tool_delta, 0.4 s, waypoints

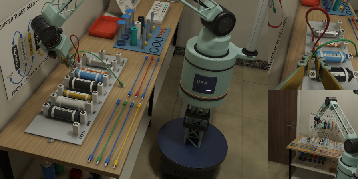R -291 953 1504, 20 84 51, 93 0 -36, 13. Base. Camera 1075, 3 59 81, 100 -5 0

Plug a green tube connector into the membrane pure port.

R493501510500502500487
